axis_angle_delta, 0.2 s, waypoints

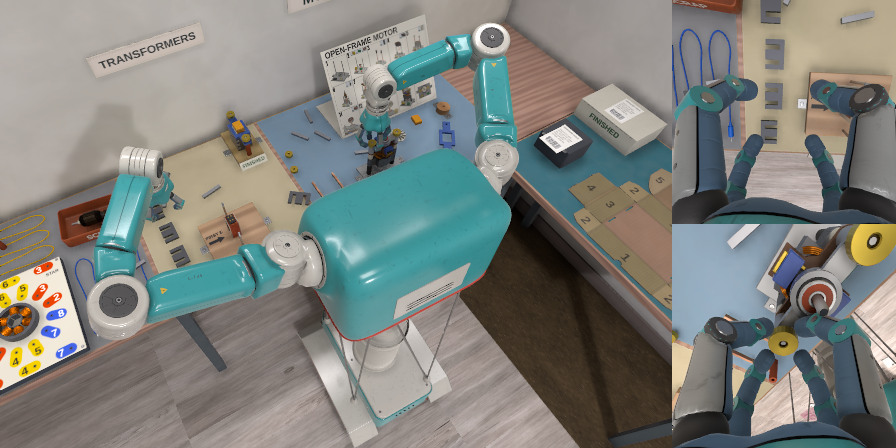R 365 -138 151, 0 1 -100, -99 13 1, 29, tips 0 -21 123, 21 0 123, 0 22 123, -21 0 123. L 374 461 230, 32 3 -95, 73 -64 22, 60, tips 0 37 123, 37 0 123, 0 -37 123, -37 0 123. Base. Camera -385 391 1128, 47 -26 -84, -47 -88 1

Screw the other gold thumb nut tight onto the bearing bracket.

right position: 0.0 0.1 0.1; rotation: 0.00 -0.02 1.00 29.5; gripper: 2.9; thumb: 0.0 0.0 0.1; index: 0.1 0.0 0.0; middle: 0.0 0.0 0.0; ring: -0.1 0.0 0.0
left position: 0.0 0.0 0.0; gripper: 6.0; thumb: 0.0 0.1 0.1; index: 0.0 0.0 0.0; middle: 0.0 0.0 0.0; ring: 0.0 0.0 0.0
base: 0.0 0.0 0.0
